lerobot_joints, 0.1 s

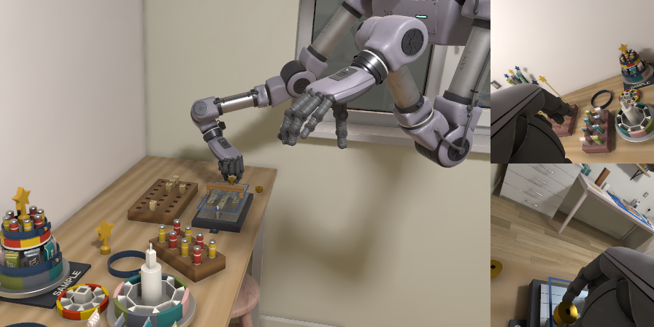R joints 21 19 53 46 -104 -133, 373 -371 74, -4 3 -100, -52 85 4, 10, tips 14 29 124, 22 65 126, 5 44 74, -11 40 66, -27 38 59. L joints 3 -4 138 -3 -94 -3, 440 260 394, 17 0 -99, -99 0 -17, 96, tips 15 12 123, 26 -105 124, 5 -106 125, -16 -106 122, -40 -102 103. Torso joints 749. Base. Camera 835 960 620, -34 -88 -33, -94 34 5
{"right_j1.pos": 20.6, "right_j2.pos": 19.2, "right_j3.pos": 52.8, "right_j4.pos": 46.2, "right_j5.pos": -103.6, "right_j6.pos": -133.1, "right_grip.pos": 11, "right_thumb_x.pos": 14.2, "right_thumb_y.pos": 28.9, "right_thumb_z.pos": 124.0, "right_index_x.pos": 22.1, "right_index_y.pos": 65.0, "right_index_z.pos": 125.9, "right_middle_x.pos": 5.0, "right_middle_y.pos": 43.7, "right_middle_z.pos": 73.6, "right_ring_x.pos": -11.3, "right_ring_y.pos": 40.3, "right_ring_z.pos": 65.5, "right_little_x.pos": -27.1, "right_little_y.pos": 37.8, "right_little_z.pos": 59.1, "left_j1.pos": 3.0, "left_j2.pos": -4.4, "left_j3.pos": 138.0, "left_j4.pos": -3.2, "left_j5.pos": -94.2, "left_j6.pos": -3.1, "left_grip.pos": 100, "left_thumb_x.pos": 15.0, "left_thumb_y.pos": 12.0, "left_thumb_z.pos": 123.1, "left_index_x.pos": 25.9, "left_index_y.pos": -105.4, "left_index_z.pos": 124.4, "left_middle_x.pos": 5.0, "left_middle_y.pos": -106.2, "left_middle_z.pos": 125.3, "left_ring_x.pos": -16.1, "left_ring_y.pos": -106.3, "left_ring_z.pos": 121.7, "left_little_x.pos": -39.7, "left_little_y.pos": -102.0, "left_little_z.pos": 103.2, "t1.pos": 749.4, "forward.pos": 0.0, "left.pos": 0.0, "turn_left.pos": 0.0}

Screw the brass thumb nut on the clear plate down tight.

{"right_j1.pos": 9.9, "right_j2.pos": 25.5, "right_j3.pos": 66.0, "right_j4.pos": 63.8, "right_j5.pos": -89.8, "right_j6.pos": -107.4, "right_grip.pos": 0, "right_thumb_x.pos": 17.3, "right_thumb_y.pos": 47.6, "right_thumb_z.pos": 118.1, "right_index_x.pos": 20.1, "right_index_y.pos": 42.7, "right_index_z.pos": 116.9, "right_middle_x.pos": 5.0, "right_middle_y.pos": 43.7, "right_middle_z.pos": 71.0, "right_ring_x.pos": -11.3, "right_ring_y.pos": 40.3, "right_ring_z.pos": 63.0, "right_little_x.pos": -27.1, "right_little_y.pos": 37.8, "right_little_z.pos": 57.1, "left_j1.pos": 3.0, "left_j2.pos": -4.5, "left_j3.pos": 138.0, "left_j4.pos": -3.3, "left_j5.pos": -94.1, "left_j6.pos": -3.3, "left_grip.pos": 100, "left_thumb_x.pos": 15.0, "left_thumb_y.pos": 12.0, "left_thumb_z.pos": 123.1, "left_index_x.pos": 25.9, "left_index_y.pos": -105.4, "left_index_z.pos": 124.4, "left_middle_x.pos": 5.0, "left_middle_y.pos": -106.2, "left_middle_z.pos": 125.3, "left_ring_x.pos": -16.1, "left_ring_y.pos": -106.3, "left_ring_z.pos": 121.7, "left_little_x.pos": -39.7, "left_little_y.pos": -102.0, "left_little_z.pos": 103.2, "t1.pos": 749.4, "forward.pos": 0.1, "left.pos": 0.0, "turn_left.pos": 0.0}
